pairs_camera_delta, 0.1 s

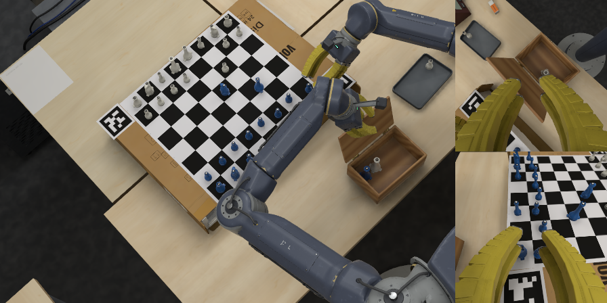R 244 -202 1929, -57 69 45, -55 -72 42, 28. L 372 -75 1783, 57 24 79, 4 95 -32, 26. Camera 2653, -13 -38 -92

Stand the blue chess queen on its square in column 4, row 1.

R: position x=-55 y=-10 z=-3 rotation rx=+2.5 ry=+3.1 rz=+6.6 grip=-1 | L: position x=+9 y=+24 z=+19 rotation rx=+0.2 ry=-2.6 rz=-8.2 grip=-1
